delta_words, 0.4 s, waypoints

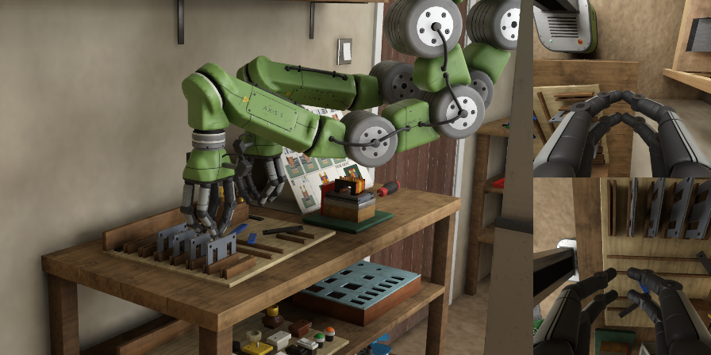R -7 398 1552, 2 100 0, -87 2 49, 13, tips 18 -15 147, 18 15 146, -18 15 147, -18 -15 147. L -96 397 1312, 1 100 0, -60 1 -80, 0, tips 18 7 146, 18 -6 146, -18 -6 146, -18 7 146. Base. Camera 536, 0 22 97, 100 -2 0

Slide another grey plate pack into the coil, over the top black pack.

R left 23 down 12 near 23 cw 4 tipleft 1 close 1t500500500i500500500m500500500r500500500 L right 2 down 4 near 7 tipleft 1t500497499i500503498m500503498r500497498 B500499500
